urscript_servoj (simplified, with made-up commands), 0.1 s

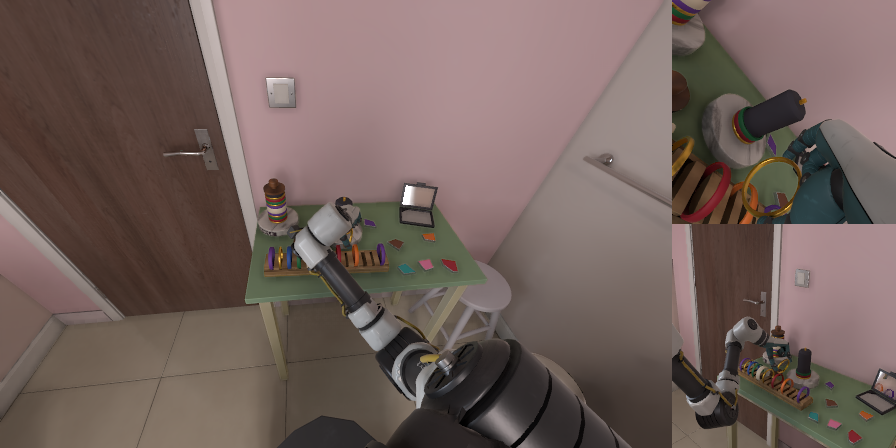R joints 17 22 107 -23 -92 28, 461 -465 138, -9 -40 -91, 75 -63 20, 42, tips 15 8 125, 15 86 125, 6 44 64, -10 41 57, -22 41 52. Torso joints 302. Head -41 38. Camera 90 -61 650, 55 -52 -66, -66 -75 4
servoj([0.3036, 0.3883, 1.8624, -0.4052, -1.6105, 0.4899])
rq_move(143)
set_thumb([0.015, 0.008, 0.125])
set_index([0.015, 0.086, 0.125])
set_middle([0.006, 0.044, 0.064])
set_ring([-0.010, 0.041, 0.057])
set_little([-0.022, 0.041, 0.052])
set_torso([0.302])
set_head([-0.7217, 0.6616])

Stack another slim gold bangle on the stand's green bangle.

servoj([0.3011, 0.5408, 1.9323, -0.1498, -1.6391, 0.6538])
rq_move(183)
set_thumb([0.016, 0.017, 0.125])
set_index([0.016, 0.077, 0.125])
set_middle([0.006, 0.044, 0.063])
set_ring([-0.011, 0.042, 0.056])
set_little([-0.021, 0.041, 0.052])
